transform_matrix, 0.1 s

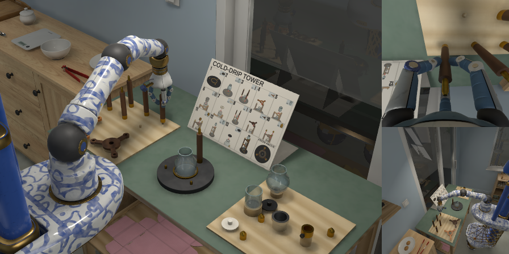R 654 246 116, 6 4 -100, 50 86 7, 16, tips 0 -17 146, 14 8 146, -14 8 146. Base. Camera -562 -1105 1256, 59 57 -57, 69 -72 -1
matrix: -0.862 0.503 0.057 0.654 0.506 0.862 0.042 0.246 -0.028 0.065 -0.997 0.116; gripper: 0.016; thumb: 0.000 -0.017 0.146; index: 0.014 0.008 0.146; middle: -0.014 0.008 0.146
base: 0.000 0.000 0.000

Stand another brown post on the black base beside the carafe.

matrix: -0.862 0.503 0.057 0.645 0.506 0.862 0.042 0.231 -0.028 0.065 -0.998 0.144; gripper: 0.001; thumb: 0.000 -0.002 0.138; index: -0.005 -0.003 0.135; middle: 0.004 -0.002 0.135
